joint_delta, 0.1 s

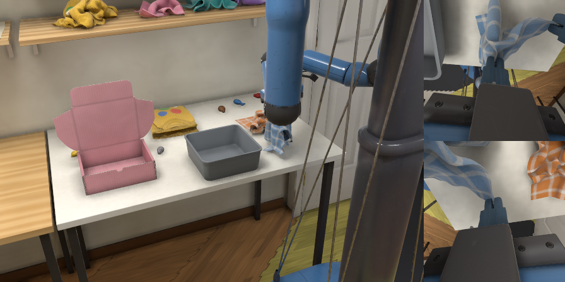R joints -28 6 92 0 -97 -62, 427 -30 905, 0 0 -100, 100 0 0, 3. L joints -24 -8 110 7 -98 25, 357 62 924, 0 -14 -99, 0 -99 14, 2. Torso joints 817. Base. Camera -831 763 1584, 82 -31 -48, -37 -93 -3

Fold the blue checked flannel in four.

R477512499501488524501 L532487528501480470498 B500500500
